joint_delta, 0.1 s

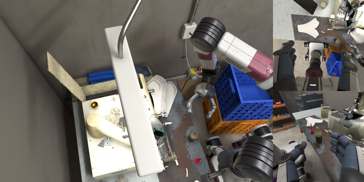R joints 128 36 -38 129 74 -86 -112, 340 -295 114, 48 82 -32, 86 -51 1, 67, tips 0 -43 145, 23 41 146, 0 41 147, -23 41 147. L joints 169 -1 45 91 -14 -73 137, 460 -13 398, 0 0 -100, 0 -100 0, 126, tips 0 76 145, 23 -74 147, 0 -74 147, -23 -74 147. Torso joints 163. Camera 725 9 1106, -11 -44 -89, -97 24 0

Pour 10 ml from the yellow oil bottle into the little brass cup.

R514497479503485489506501t500500500i500500500m500500500r500500500
